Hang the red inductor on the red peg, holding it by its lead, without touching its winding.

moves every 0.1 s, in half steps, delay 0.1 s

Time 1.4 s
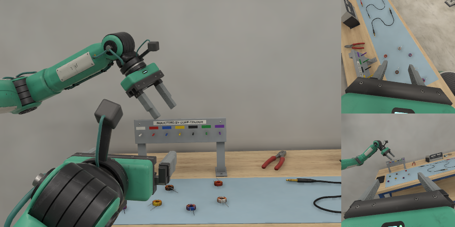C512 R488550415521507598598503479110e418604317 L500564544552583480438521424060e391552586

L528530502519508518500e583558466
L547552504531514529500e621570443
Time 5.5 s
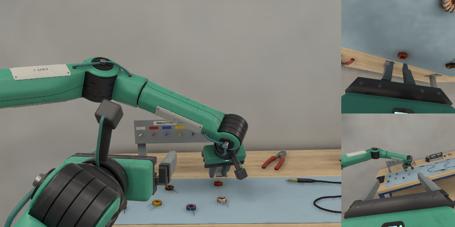C512 R488550415521507598598503479110e418603316 L533617565489576564402500483026e454538545

L495508507
hold
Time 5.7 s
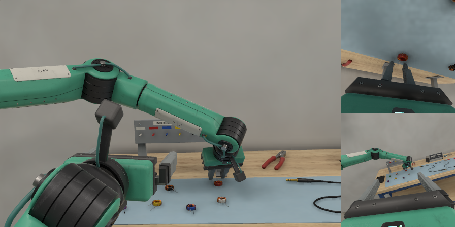C512 R488550415521507598598503479110e418603316 L533619567488576564402500483026e454539545

L497498500
hold
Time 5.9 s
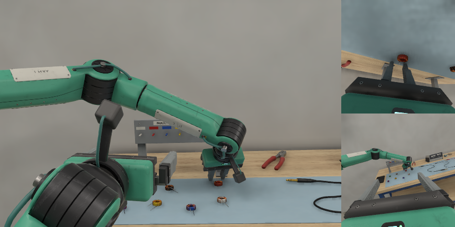C512 R488550415521507598598503479110e418603316 L533619567489576564402500483026e454539545

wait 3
L495494497
hold
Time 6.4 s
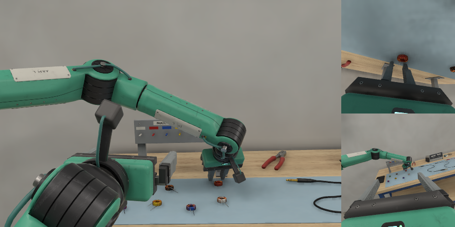C512 R488550415521507598598503479110e418603316 L532619567489576564402500483026e454539545

hold
hold
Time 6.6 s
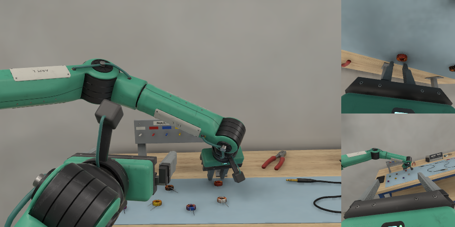C512 R488550415521507598598503479110e418603316 L532619567489576564402500483026e454539546

L500498500
L500500500503500500500
hold
